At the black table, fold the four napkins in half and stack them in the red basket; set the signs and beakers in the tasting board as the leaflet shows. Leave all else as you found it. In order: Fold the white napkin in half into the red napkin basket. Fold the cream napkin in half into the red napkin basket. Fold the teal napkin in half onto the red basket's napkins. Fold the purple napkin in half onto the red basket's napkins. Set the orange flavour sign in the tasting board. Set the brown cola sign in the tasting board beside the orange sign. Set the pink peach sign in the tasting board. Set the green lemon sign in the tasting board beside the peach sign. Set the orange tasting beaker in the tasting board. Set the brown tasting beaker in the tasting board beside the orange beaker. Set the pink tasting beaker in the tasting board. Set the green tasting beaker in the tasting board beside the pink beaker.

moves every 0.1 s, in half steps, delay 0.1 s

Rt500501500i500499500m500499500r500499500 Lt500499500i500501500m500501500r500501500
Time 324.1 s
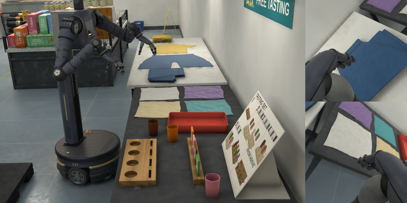C520 R434659830500600500597500476096t515488623i521606624m504606625r487607622l472604602e348657818 L487652925500600500403500524096t515512623i521394624m504394625r487393622l472396602e446634999

R502500506t500509501i500491501m500491500r500491500l500493504 L498500501t500491501i500509501m500509500r500509500l500507504
R505498516500498500500t500512501i500487501m500488500r500488500l500491505 L496500505500502500500t500488501i500513501m500512500r500512500l500509505
R515496536500496500500t500508501i500492501m500488500r500488500l501491504 L494500512500504500500t500492501i500508501m500512500r500512500l501509504
R525496559500494500500t500506500i500495500m500495500r500495500l501496502 L490500520500508500500t500494500i500505500m500505500r500505500l501504502
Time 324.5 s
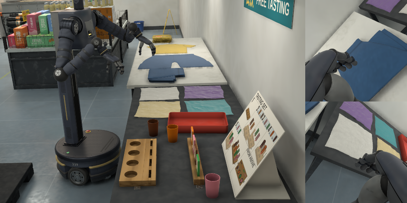C520 R435659833500600500597500477083t515498624i521594625m504596625r487596622l472597606e349657818 L486652926500600500403500525083t515502624i521406625m504404625r488403622l472403606e446634999

R529492574500494500500t500502500i500499500m500501500r500497500l500497501 L490502526500510500500t500498500i500501500m500499500r500504500l500503501
R527492578500494500500t500508501i500496500m500499500 L490502526500510500500t500492501i500504500m500501500r500502500
R527492575500492500500t500501500i500501500m500499500 L488502524500508500500t500499500i500499500m500501500
R527492575500492500500t500507500i500498500m500497500r500499500 L488500524500508500500t500494500i500502500m500503500
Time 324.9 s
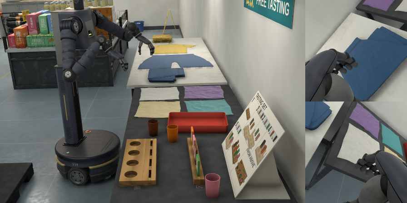C520 R441658846500600500598500481076t515502625i521592626m504594625r488592622l472593608e362660822 L484652930500600500405500531076t515498625i521408626m504406625r488408622l472407608e443632999

R527492575500494500500t500511500i500495500m500497500 L488500524500508500500t500489500i500505500m500503500
R529494576500494500500t500501500i500499500m500499500 L488502524500510500500t500499500i500501500m500501500
R530494575500492500500t500494500 L487502525500510500500t500505500
R529492574502492499500 L487502525500510500500
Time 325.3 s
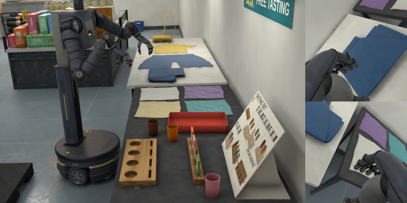C520 R448656864500600499599500487066t515509625i521589626m504591625r488591622l472592608e376663831 L481652936500600500407500538066t515491625i521411626m504409625r488409622l472407608e439630999

R527492575502492499500 L488500524498508501500
R527492575500492500500e559490530 L488500524498508501500
R527492575500494500500e566476510 L488500524500508500500
R529494574500494500500e570470502 L488502524500510500500
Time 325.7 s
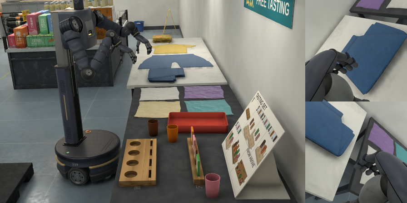C520 R454655878500600499600500492073t515503625i521590626m504591625r488591622l472592608e389662839 L479652941500600500410500543072t515496625i521410626m504409625r488409622l472407608e434626999

R529494574503492500500e569466505 L488500524500510500500
R527492575503492500500e567464509 L488502524500510500500
R522494561e556468510 L490500520500506500500
R516496541500496500500e536478507 L493500513500504500500
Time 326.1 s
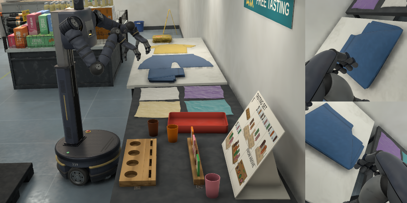C520 R461653896500600500600500497073t515503625i521590626m504591625r488591622l472592608e404655840 L477653947500600500413500550072t515496625i521410626m504409625r488409622l472407608e429621999

R509498521e518488504 L495500506
hold
hold
hold
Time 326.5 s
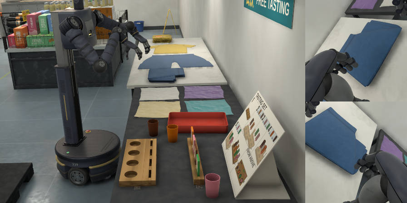C520 R462653900500600500600500499073t515503625i521590626m504591625r488591622l472592608e409651841 L476653948500600500414500551072t515496625i521410626m504409625r488409622l472407608e427618999

hold
B500500498
B500500492
B500500483
B501500474
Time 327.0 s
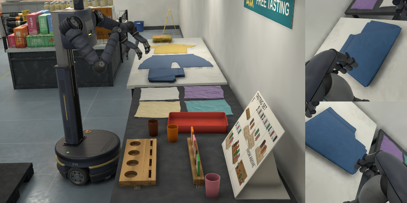C520 R462653899500600500600500498073t515503625i521590626m504591625r488591622l472592608e408651841 L476653947500600500414500552072t515496625i521410626m504409625r488409622l472407608e428618999

L500500497 B501500466
R500500497 B501500459
L500500497 B501500452
B502500445
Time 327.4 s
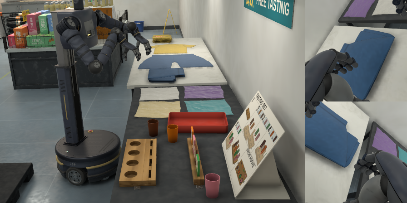C520 R460653889500600500599500488073t515503625i521590626m504591625r488591622l472592608e401651836 L479653935500600500420500560072t515496625i521410626m504409625r488409622l472407608e439619999

R499500498 L499500498500502500500 B502500439
L500500497 B502500434
R499500498 B502500429
B502500424
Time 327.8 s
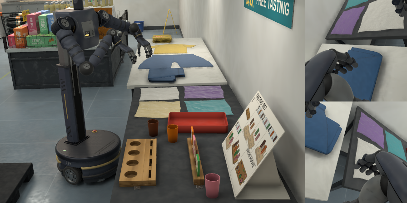C520 R454653871500600500596500471073t515503625i521590626m504591625r488591622l472592608e386651830 L480653913500600500432500573072t515496625i521410626m504409625r488409622l472407608e458619999

B502500421
B502500419
B502500417
R499500498500502500500 B503500416
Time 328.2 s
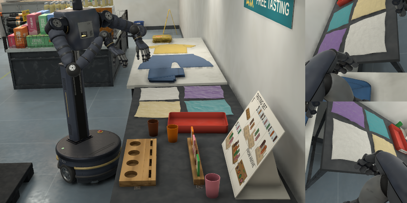C520 R441653849500600500586500450073t515503625i521590626m504591625r488591622l472592608e365651825 L476653884500600500451500587072t515496625i521410626m504409625r488409622l472407608e477619985

B503500416
B502500416
B502500418
B502500421
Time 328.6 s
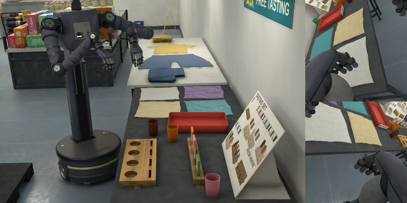C520 R421653830500600500570500429073t515503625i521590626m504591625r488591622l472592608e342652826 L465653855500600500474500597072t515496625i521410626m504409625r488409622l472407608e490619952

B502500425
R501500502 B502500428
B502500433
B502500439
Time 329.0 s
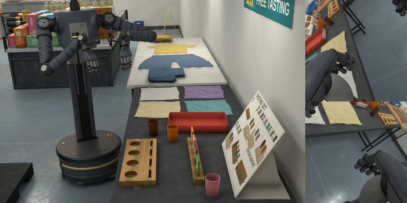C520 R403653819500600500555500416073t515503625i521590626m504591625r488591622l472592608e322652831 L450653835500600500494500600072t515496625i521410626m504409625r488409622l472407608e495619921

B502500446
B502500452
B501500459
L501500502 B501500467
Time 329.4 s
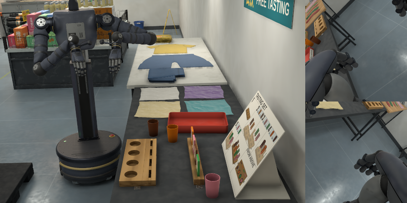C520 R383653812500600500538500407073t515503625i521590626m504591625r488591622l472592608e309652838 L433653818500600500514500599072t515496625i521410626m504409625r488409622l472407608e494619897

R501498502 B501500475
B501500483
R503500500500498500500 L503500500 B500500491
B502500498
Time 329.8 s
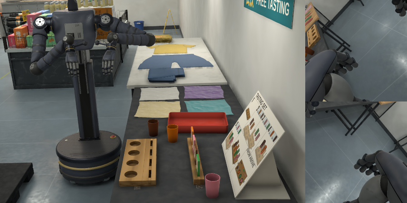C520 R375653810500600500530500405073t515503625i521590626m504591625r488591622l472592608e303651842 L425653812500600500522500598072t515496625i521410626m504409625r488409622l472407608e492619887

L501498502500498500500 B508500501
B518500501
L499502496 B527500500
B535500500
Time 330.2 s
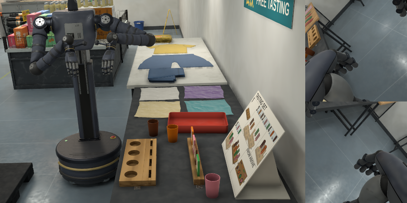C520 R375652807500600500531500405073t515503625i521590626m504591625r488591622l472592608e303651839 L425652810500600499521501598072t515496625i521410626m504409625r488409622l472407608e493618883

B543500500
B550500500
B555500499
B560500500
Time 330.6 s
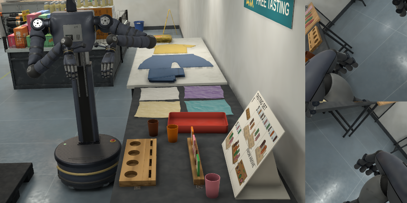C520 R377653789500600500531500405073t515503625i521590626m504591625r488591622l472592608e304651821 L426653791500600500521500598072t515496625i521410626m504409625r488409622l472407608e494619865

B565500500
B569500500
B570500500
B571500501
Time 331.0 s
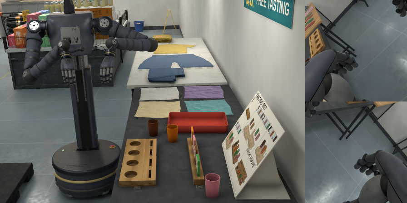C520 R379653761500600500530500405073t515503625i521590626m504591625r488591622l472592608e306651794 L429653764500600500521500598072t515496625i521410626m504409625r488409622l472407608e496619838

B571500501
B570500500
B567500500
B563500500
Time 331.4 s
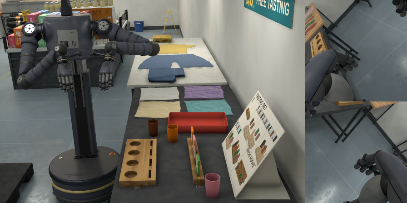C520 R381653731500600500531500405073t515503625i521590626m504591625r488591622l472592608e309651763 L431653733500600500521500598072t515496625i521410626m504409625r488409622l472407608e499619808

B558500501
B552500501
B546500500
B539500500
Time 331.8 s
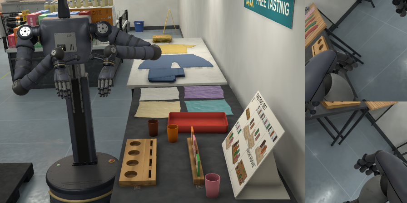C520 R384653705500600500531500405073t515503625i521590626m504591625r488591622l472592608e311651738 L434653708500600500521500598072t515496625i521410626m504409625r488409622l472407608e501619783

B531500500
B523500500
B514500500
hold
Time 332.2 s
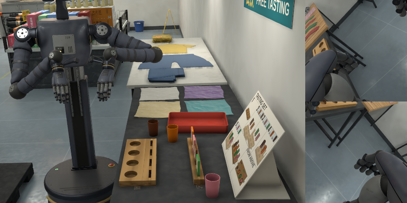C520 R385653691500600501531501405073t515503625i521590626m504591625r488591622l472592608e312651724 L435653694500600500521500598072t515496625i521410626m504409625r488409622l472407608e502619768

B501500504
B501500511
B502500519
B504500526
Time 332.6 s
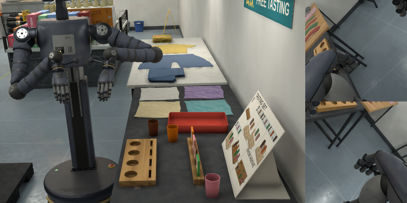C520 R386653691500600500532500405073t515503625i521590626m504591625r488591622l472592608e313651721 L436653694500600500520500598072t515496625i521410626m504409625r488409622l472407608e502619768

B505500532
R503500500 L501500502 B506500539
B507500545
B508500551
